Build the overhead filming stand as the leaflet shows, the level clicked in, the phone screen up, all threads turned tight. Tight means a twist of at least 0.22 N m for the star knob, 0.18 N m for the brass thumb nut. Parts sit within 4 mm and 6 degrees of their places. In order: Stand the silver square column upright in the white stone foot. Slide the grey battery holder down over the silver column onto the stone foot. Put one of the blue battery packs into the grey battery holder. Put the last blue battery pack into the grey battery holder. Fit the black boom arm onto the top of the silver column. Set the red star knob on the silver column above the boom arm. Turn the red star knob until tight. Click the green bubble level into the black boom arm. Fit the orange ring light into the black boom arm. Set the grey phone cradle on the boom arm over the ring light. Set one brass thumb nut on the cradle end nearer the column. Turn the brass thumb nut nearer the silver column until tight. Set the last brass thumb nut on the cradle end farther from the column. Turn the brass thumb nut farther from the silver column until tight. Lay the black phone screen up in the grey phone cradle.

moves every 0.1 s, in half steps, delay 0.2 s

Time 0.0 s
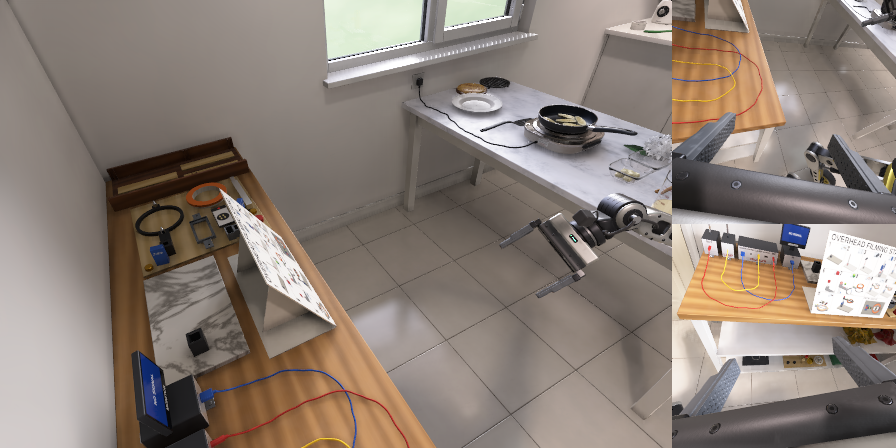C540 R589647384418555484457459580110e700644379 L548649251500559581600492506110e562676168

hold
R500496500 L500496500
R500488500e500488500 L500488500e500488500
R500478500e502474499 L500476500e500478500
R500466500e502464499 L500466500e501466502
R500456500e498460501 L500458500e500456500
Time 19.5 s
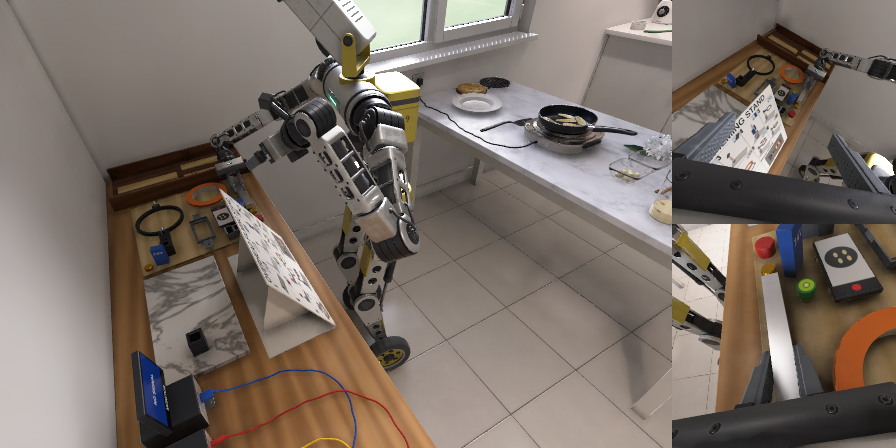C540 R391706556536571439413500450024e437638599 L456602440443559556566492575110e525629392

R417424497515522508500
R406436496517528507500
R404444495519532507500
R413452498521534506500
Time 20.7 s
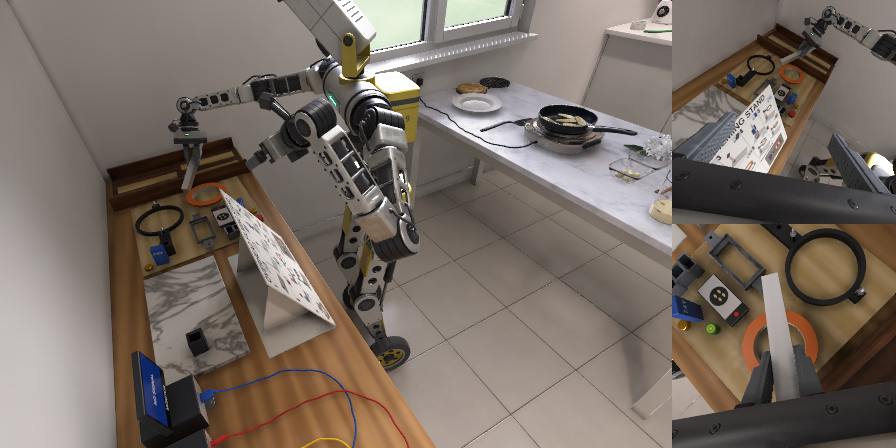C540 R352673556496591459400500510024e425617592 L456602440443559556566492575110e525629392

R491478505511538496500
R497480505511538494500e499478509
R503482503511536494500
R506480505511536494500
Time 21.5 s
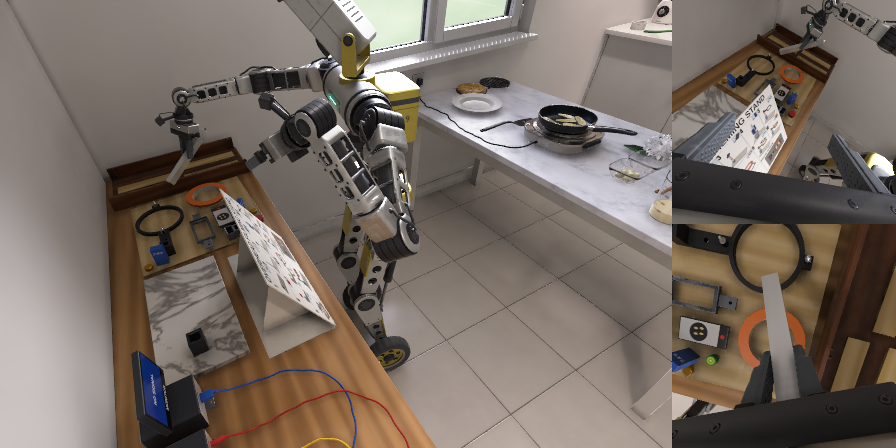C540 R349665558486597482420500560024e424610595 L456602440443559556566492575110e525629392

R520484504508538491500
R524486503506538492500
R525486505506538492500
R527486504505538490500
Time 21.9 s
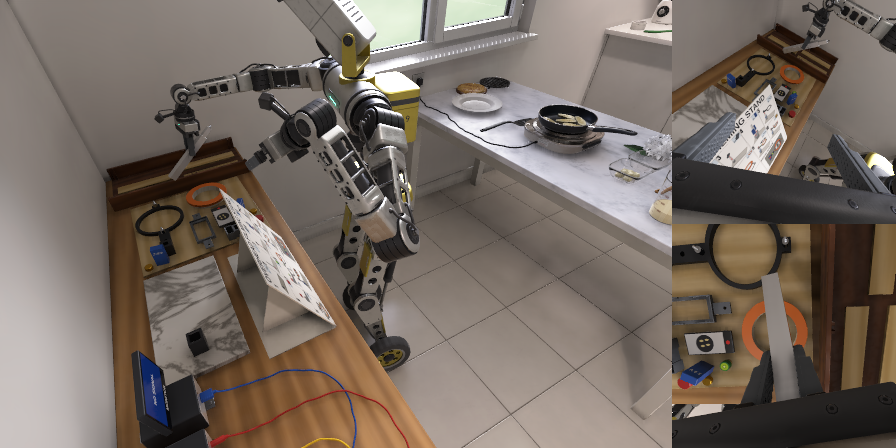C540 R353662559488599491440500580024e424609596 L456602440443559556566492575110e525629392

R526486502505538488500
R528488502503538489500
R530488501503538491500
R530486503503538491500
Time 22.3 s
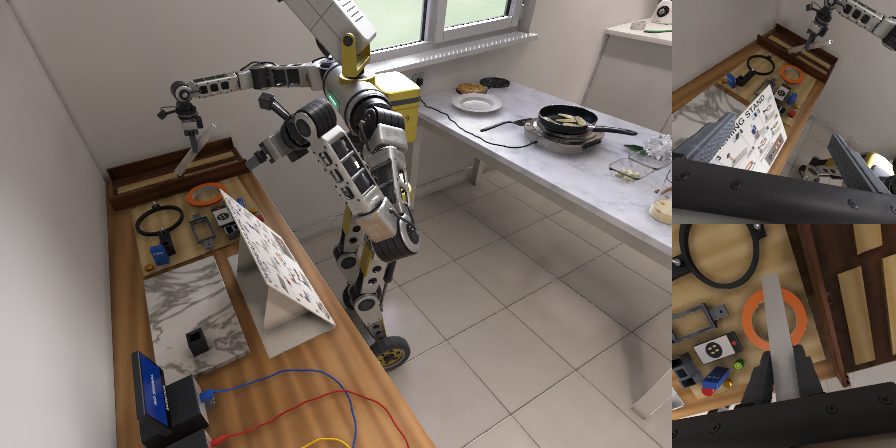C540 R359660560494600498465500594024e425607597 L456602440443559556566492575110e525629392

R532486502501538489500
R532488502499538490500
R530488503499536490500
R527488500499530490500
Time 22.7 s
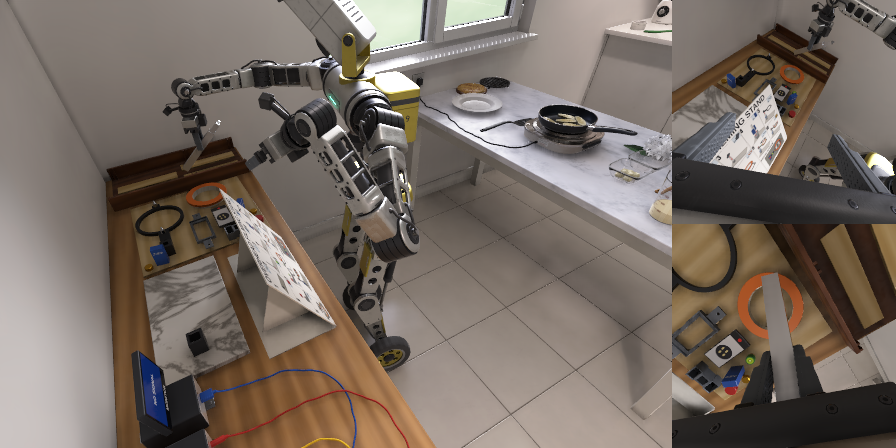C540 R365657560501600500492500600024e425606599 L456602440443559556566492575110e525629392

R523490499499524492500
R519494500500520494500
R517494501499520496500
R517494501499520496500
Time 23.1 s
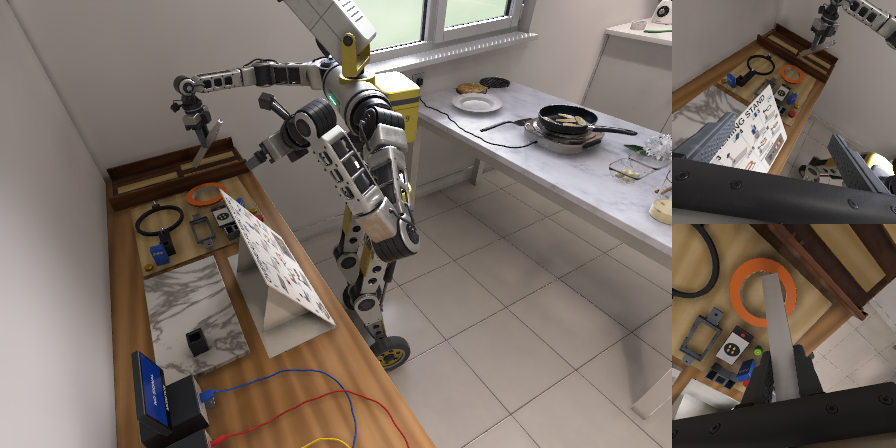C540 R371655560508600498515500599024e426606601 L456602440443559556566492575110e525629392

R517494501498520494500
R517494501498518494500
R516494499499518496500
R515494500499514496500
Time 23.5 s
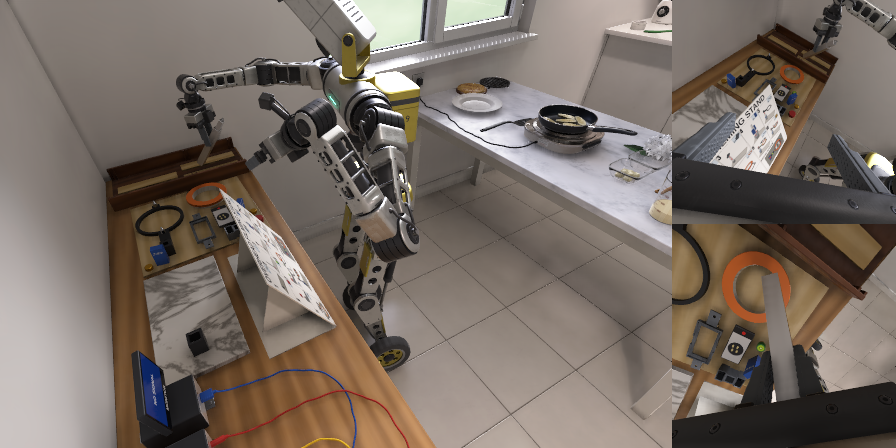C540 R375654560511599496530500595024e428606603 L456602440443559556566492575110e525629392

hold
hold
R499498498500500500500
hold
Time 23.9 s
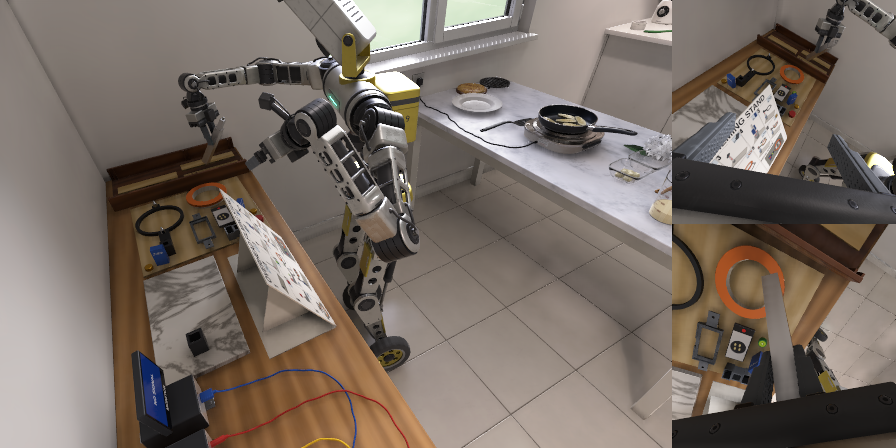C540 R377653560513599494539500592024e429606605 L456602440443559556566492575110e525629392

R500498500
B500500502
B500500508
B500500517
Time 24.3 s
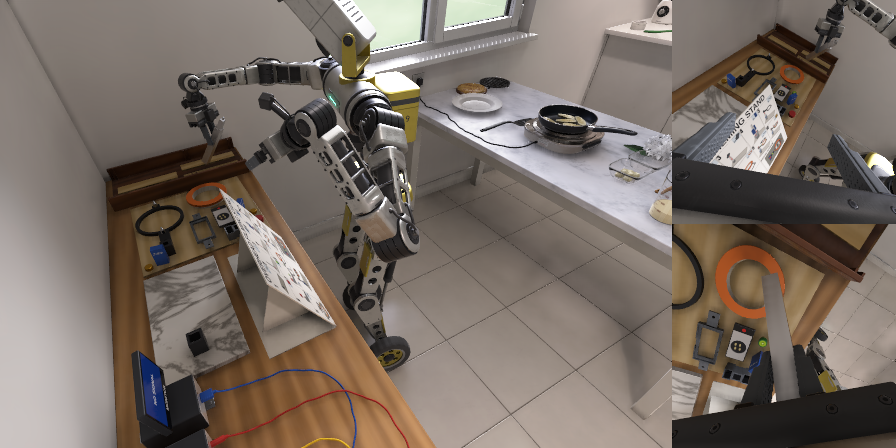C540 R377653560513599494539500592024e429606605 L456602440443559556566492575110e525629392

B500500527
R499498498 B500500537
L501500498 B500500545
R500498498 B500500553
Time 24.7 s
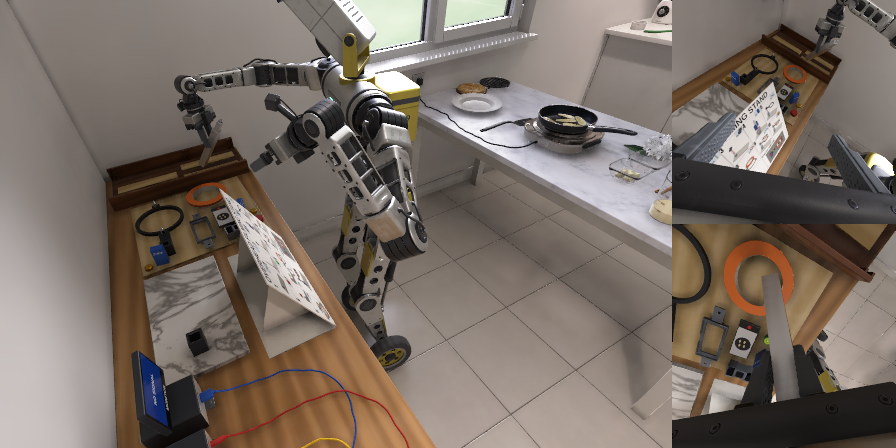C540 R375653554513599495535500594024e425606601 L460602437440559554562492578110e530629392

R502498498 L502500500 B500500560
B500500566
R500498498 B500500571
B500500576
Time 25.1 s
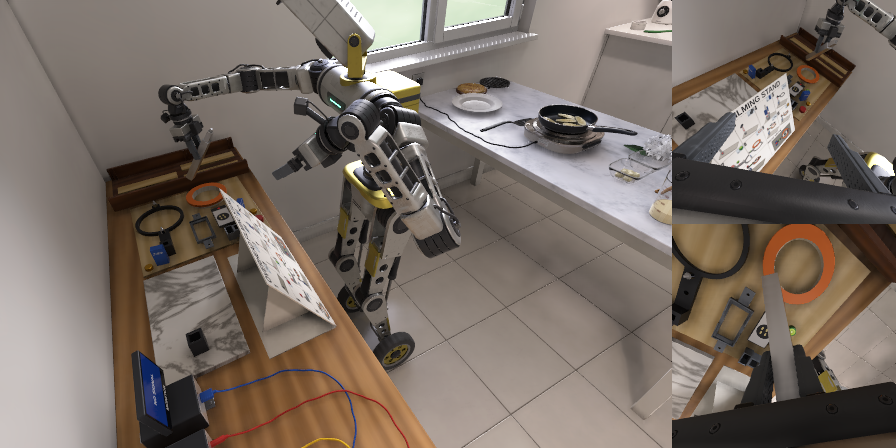C540 R372653535514599497523500597024e413606585 L470602429434559546552492585110e549629395

B500500579
B500500581
L502500500 B500500583
B500500583
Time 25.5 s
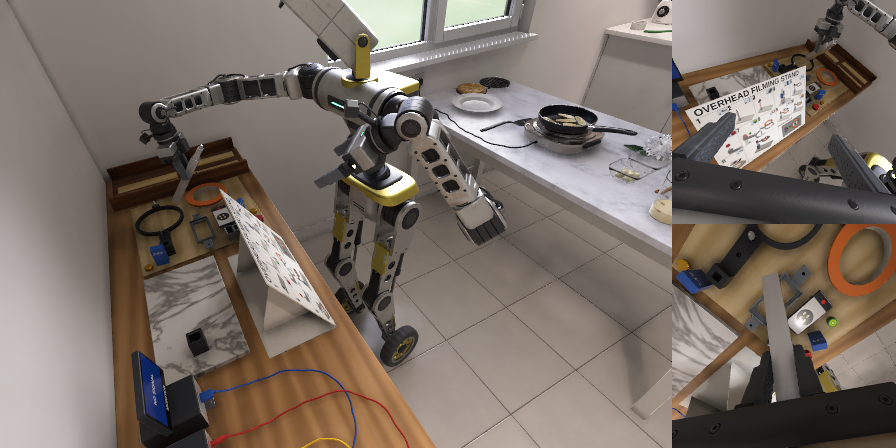C540 R372653498514599500498500600024e401606559 L493602420424559528529492595110e576629405

B500500582
B500500580
B500500577
B500500573
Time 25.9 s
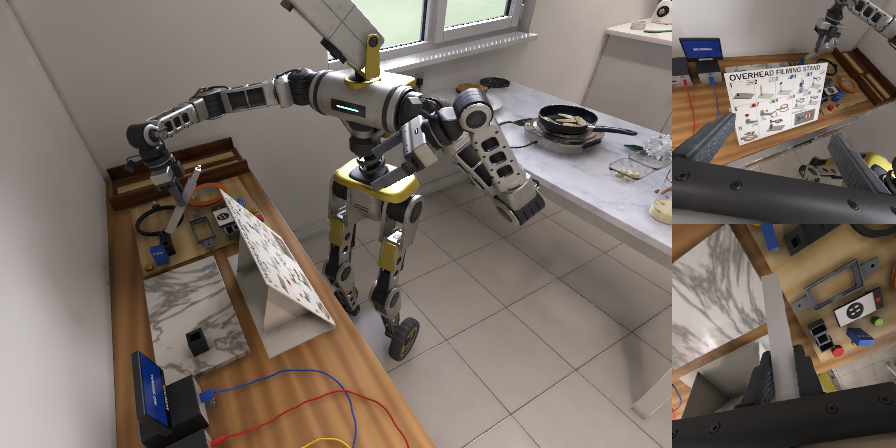C540 R381653462514599504474500596024e394606529 L518602417420559509505492600110e601629422

B500500567
B500500561
B500500554
L498500499 B500500547
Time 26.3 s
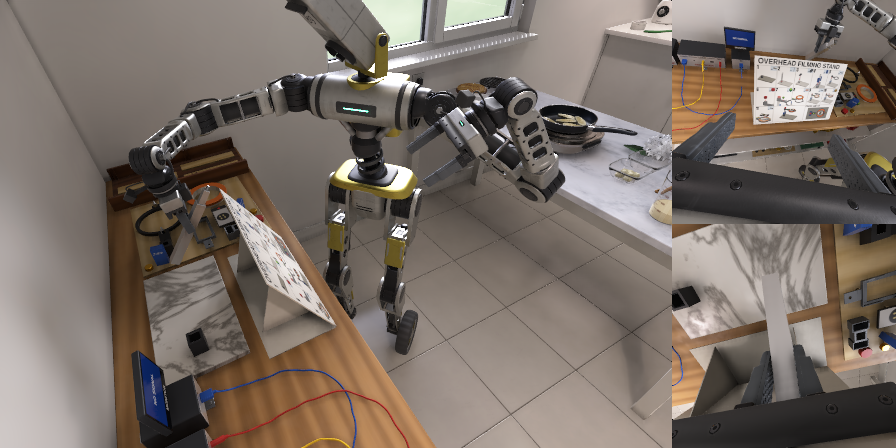C540 R397653433513599507453500588024e394606501 L540602419420559491483492598110e620629442

R499500502 B500500538
B500500529
B500500520
R499498501 L499500501 B500500511
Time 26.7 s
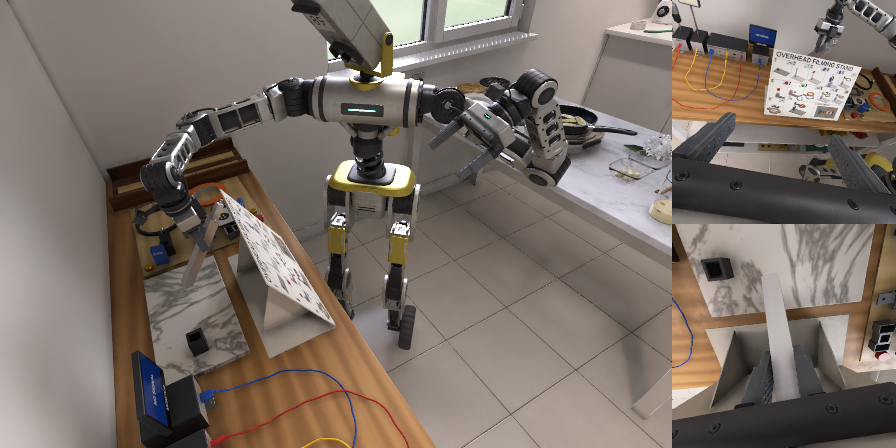C540 R410653417511599508441500581024e398606484 L554602422422559480470492595110e630629457

L497500500
R499498501
hold
hold
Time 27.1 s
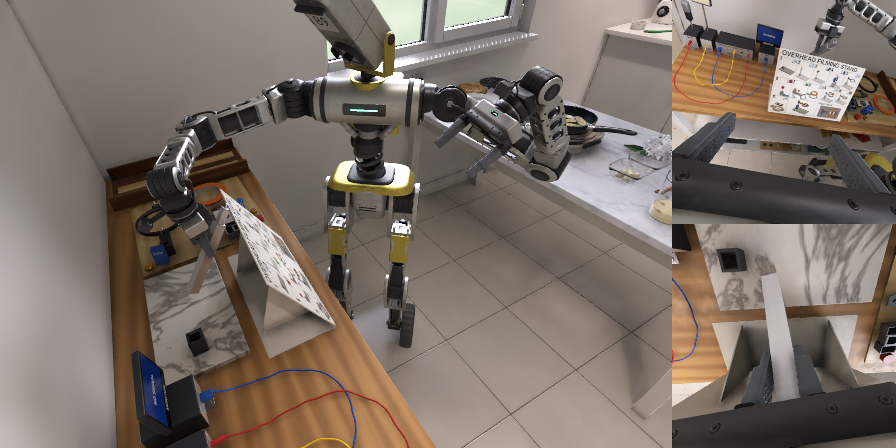C540 R414653413511599509438500578024e399606479 L557602424423559477466492594110e632629461

hold
R501500501504506496500
R503500503505512491500
R504502501510520487500
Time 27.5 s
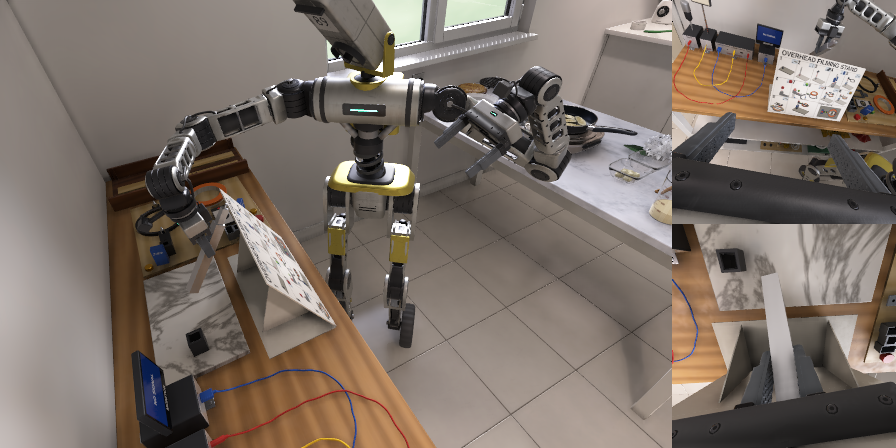C540 R413653413512599509438500579024e399606479 L557602424423559477466492594110e632629461

R504502498510526484500
R506504497508530483500
R506504497507534484500
R504504496507536484500
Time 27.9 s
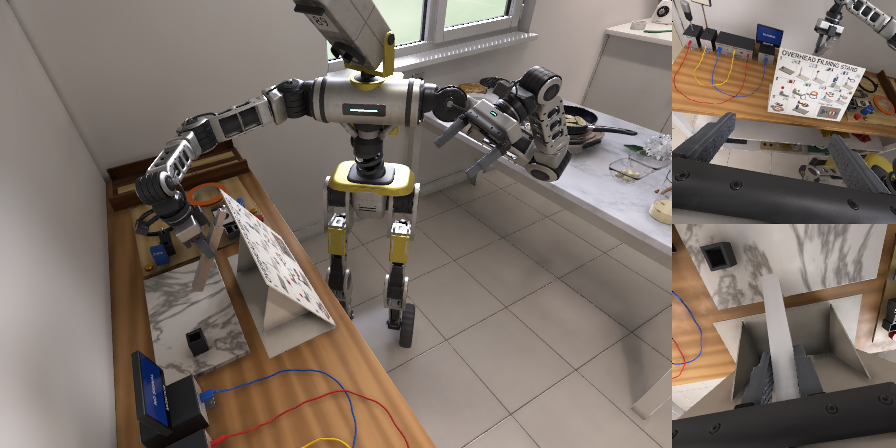C540 R414654413523596512452500588024e400607478 L557602424423559477466492594110e632629461

R503502494505536486500
R501502493505536486500
R503502491502536486500
R501502490501538487500
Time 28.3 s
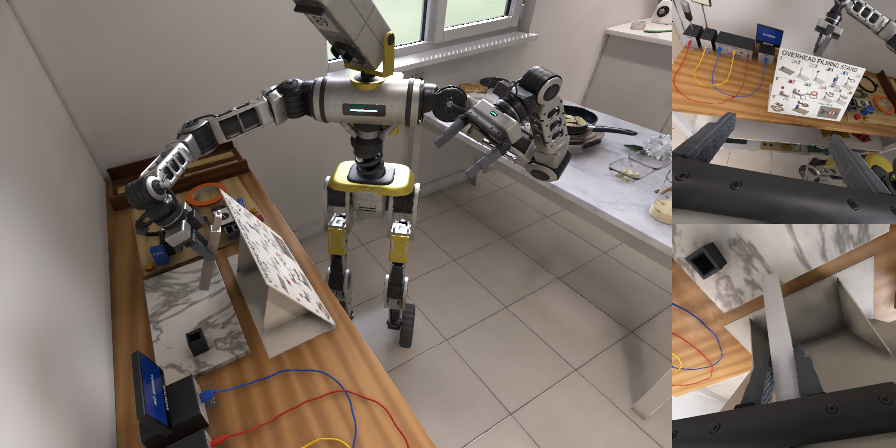C540 R415655412537593509476500597024e400609479 L557602424423559477466492594110e632629461

R501502490501538487500
R501502490500536486500
R500502489498536487500
R497502489497538489500
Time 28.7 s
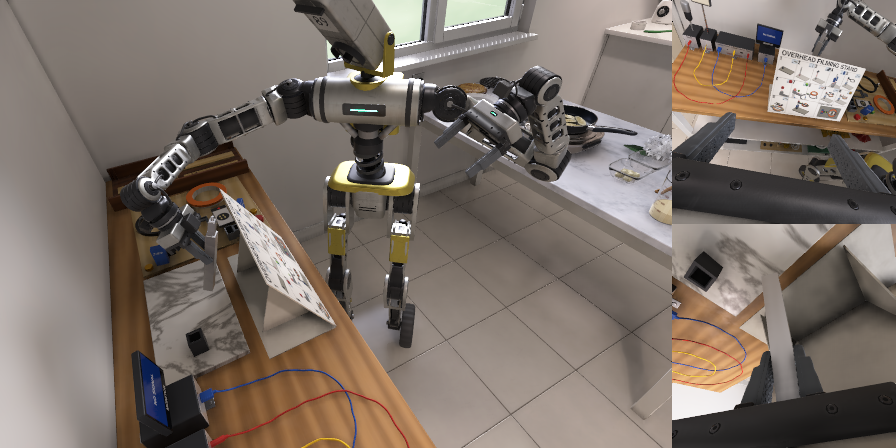C540 R416656410547588498504500600024e398611482 L557602424423559477466492594110e632629461

R500502489497538489500
R498502487497538489500
R498502487497538489500
R495500487496538490500
